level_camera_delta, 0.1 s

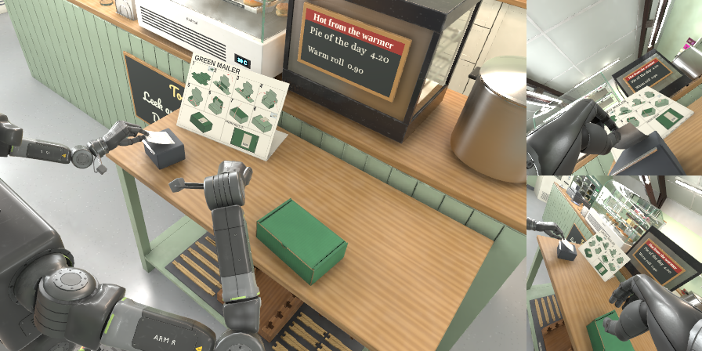R -50 763 726, 2 97 26, 7 -26 96, 26, tips 15 26 125, 21 67 125, 4 68 125, -13 67 122, -27 72 109. L -374 969 1181, 71 47 53, -38 88 -28, 0, tips 15 -46 123, 16 -54 125, 6 -44 65, -10 -41 58, -21 -39 52. Base. Camera 1896, 3 70 72, 100 -5 0

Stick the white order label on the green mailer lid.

R500500500500500500494t500506498i500495499m500497499r500499500l500497500 L506466505500500500500t504473485i507532481m500499498r499499499l500499499 B500500500
